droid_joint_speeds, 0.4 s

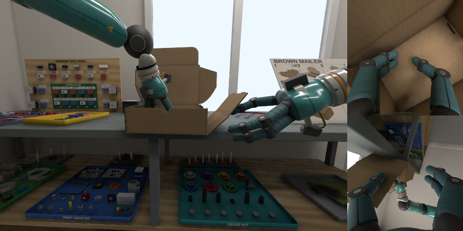R joints 58 94 -38 130 -68 15 37, 486 -133 844, 41 81 -42, -90 29 -32, 86, tips 0 -52 146, 12 51 147, -12 51 147. L joints 138 56 -106 101 -96 50 -51, 619 53 823, 43 -21 -88, -62 -78 -12, 29, tips 0 23 145, 12 -23 146, -12 -23 147. Torso joints 315. Base. Head 2 8. Camera 178 3 897, 99 3 -14, 3 -100 0

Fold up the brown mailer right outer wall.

[0.65, -0.11, -0.44, 0.21, -1.74, 0.41, 1.92, 0.31, 0.000, 0.002, 0.000, 0.000, 0.000, 0.000, 0.000, 0.000, 0.000, -0.01, 0.00, 0.00, 0.00, 0.00, 0.00, 0.00, 0.70, 0.000, -0.002, 0.000, 0.000, 0.000, 0.000, 0.000, -0.003, 0.001, 0.002, 0.000, 0.000, 0.000, 0.00, 0.00]
